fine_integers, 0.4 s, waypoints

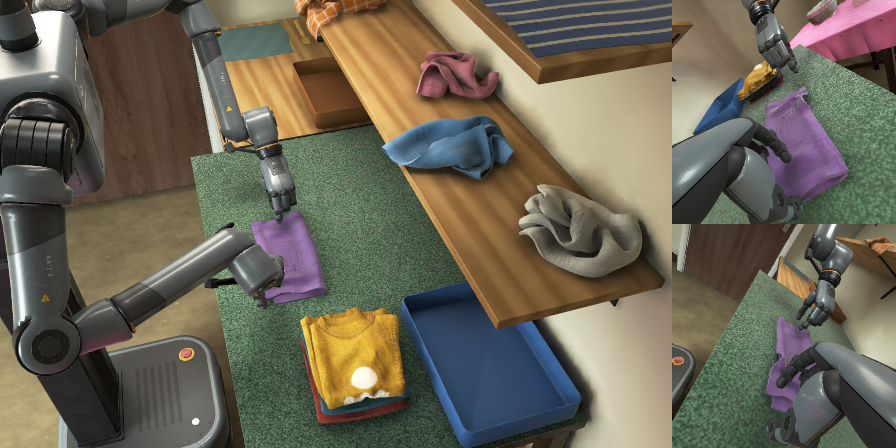R 381 -212 67, 2 4 -100, 33 94 4, 22, tips 17 20 123, 26 73 125, 6 43 75, -13 40 66. L 466 61 47, 1 -6 -100, -16 98 -6, 26, tips 16 -17 124, 26 -76 125, 6 -44 75, -13 -40 66. Base. Camera 302 -1092 1070, 19 71 -68, 96 -28 -2
38066,-21204,6656,5237,30862,633,2202,1668,1975,12337,2591,7318,12506,560,4336,7531,-1312,4031,6624,46649,6150,4658,-2582,31261,-905,2638,1646,-1682,12363,2615,-7562,12476,560,-4377,7472,-1312,-4035,6644,0,0,0

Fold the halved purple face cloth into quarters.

38094,-21202,6699,5233,30867,628,2230,1641,1987,12326,2580,7352,12509,560,4338,7542,-1349,4027,6635,46697,5885,2007,-2521,31261,-1396,2617,1627,-1697,12364,2587,-7571,12472,560,-4381,7415,-1332,-4114,6648,0,0,3
